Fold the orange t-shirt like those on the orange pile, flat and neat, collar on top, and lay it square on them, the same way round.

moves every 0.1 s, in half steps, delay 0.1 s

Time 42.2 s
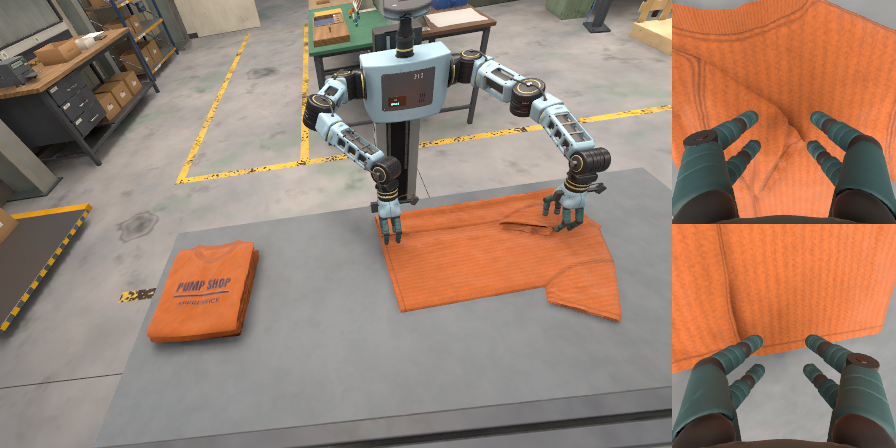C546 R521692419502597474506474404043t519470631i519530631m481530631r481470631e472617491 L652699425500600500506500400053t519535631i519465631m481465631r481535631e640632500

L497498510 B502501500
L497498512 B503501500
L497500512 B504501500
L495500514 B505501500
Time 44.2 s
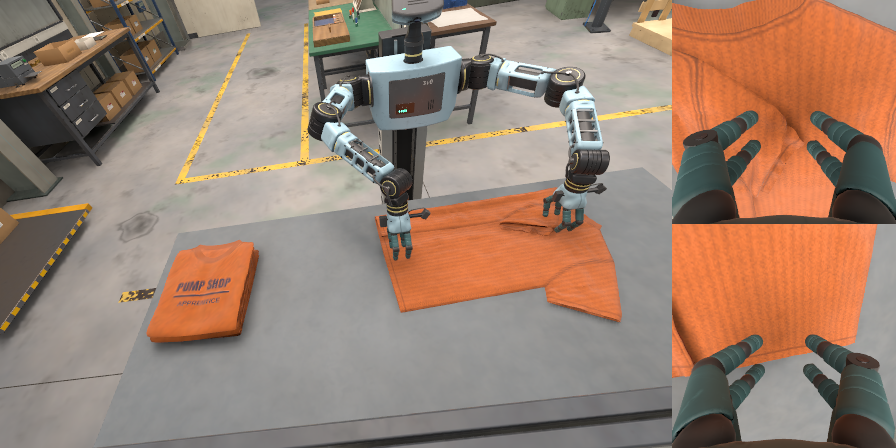C546 R526692402502597474506474404043t519470631i519530631m481530631r481470631e478617473 L652699425500600500506500400053t519535631i519465631m481465631r481535631e667626498

L487498539 B515504500
L485498541e516490523 B516504500
Re508498497 L486498543 B516504500
L486498543 B516504501
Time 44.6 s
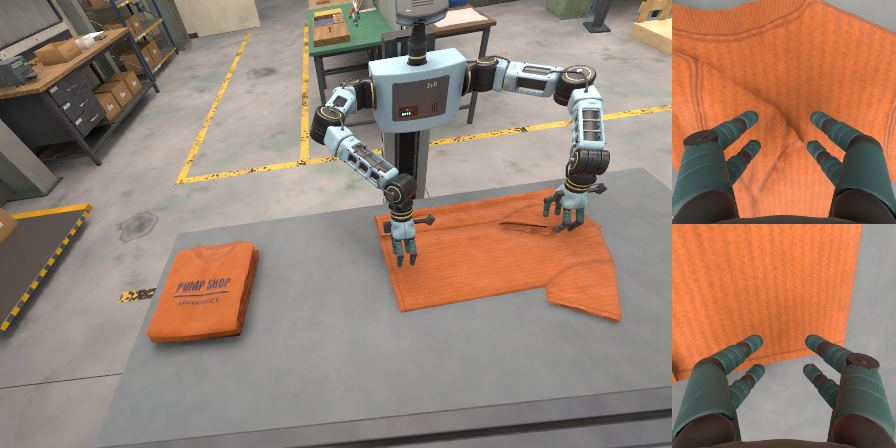C546 R528692396502597474506474404043t519470631i519530631m481530631r481470631e480617468 L653699424500600500506500400053t519535631i519465631m481465631r481535631e671625497

L484498544 B517504501
L486500545 B517504500
L486500545 B517505500
L484498546 B517505500
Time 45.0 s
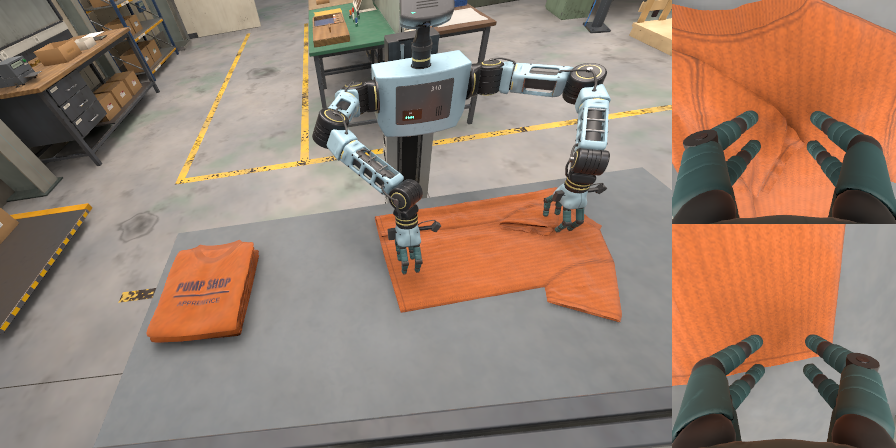C546 R531693388502597474506474404043t519470631i519530631m481530631r481470631e483617460 L653699425500600500506500400053t519535631i519465631m481465631r481535631e679624495

L484498546 B518505500
L486498545 B518504500
L484500546 B518504500
L484498548 B517504500
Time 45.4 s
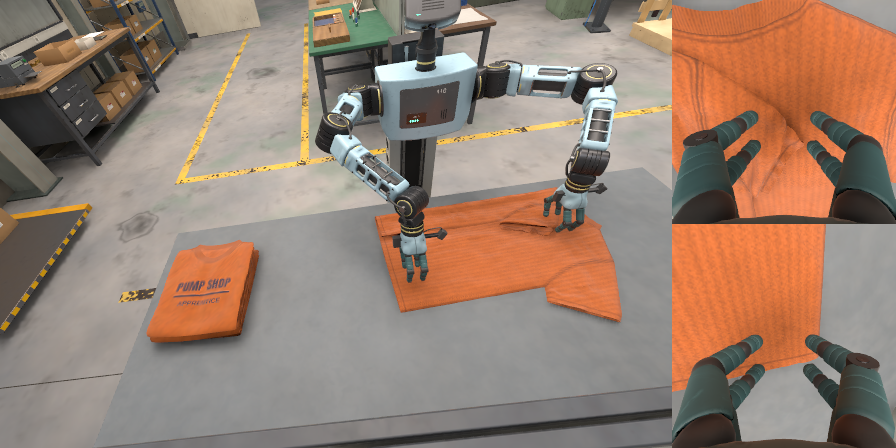C546 R533693381502597474506474404043t519470631i519530631m481530631r481470631e485617452 L653699424500600500506500400053t519535631i519465631m481465631r481535631e684624492

L484498547 B517505500
L484498548 B518505500
L484500548 B518505500
L486500545 B518504500
